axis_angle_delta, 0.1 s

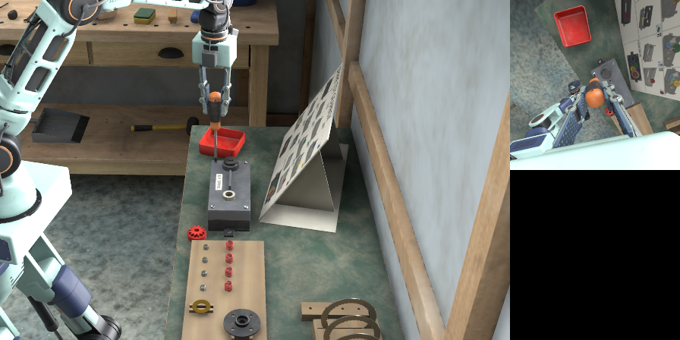R 400 388 236, 0 0 -100, 100 -2 0, 32. Base. Camera 799 -1054 1051, -16 81 -56, 98 22 3

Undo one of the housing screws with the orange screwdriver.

position: 0.0 0.1 -0.2; rotation: -0.02 0.01 1.00 30.5; gripper: 0.0
base: 0.0 0.0 0.0
